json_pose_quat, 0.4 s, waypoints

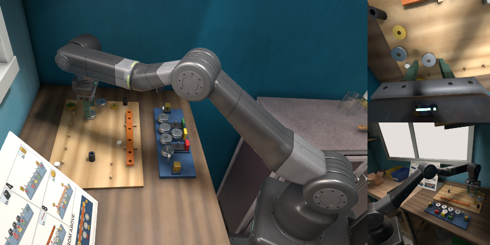R 816 -40 900, 0 0 -100, -42 91 0, 51. Base. Camera 335 555 1509, 18 -75 -64, -92 -36 17
{"arm": {"position": [0.816, -0.040, 0.900], "rotation": [0.000, 0.212, -0.977, 0.001], "gripper": 0.051}, "base": [0.000, 0.000, 0.000]}

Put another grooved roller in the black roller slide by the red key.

{"arm": {"position": [0.816, -0.040, 0.876]}}
